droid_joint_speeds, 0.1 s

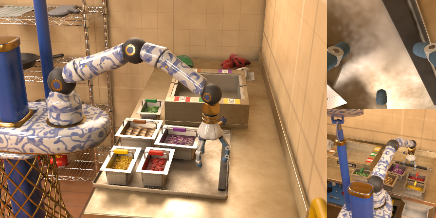R joints 3 59 -20 61 19 63 40, 652 -136 36, 0 0 -100, 47 -89 0, 97, tips 0 -57 147, 49 28 147, -49 28 147. Torso joints 583. Base. Camera 669 -1496 814, -12 91 -40, 99 13 -1

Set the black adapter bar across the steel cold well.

[0.03, 0.14, 0.01, -0.24, 0.01, 0.09, 0.04, 0.31, 0.000, 0.000, 0.000, 0.000, 0.000, 0.000, 0.000, 0.000, 0.000, 0.000, 0.000, 0.000, 0.00]
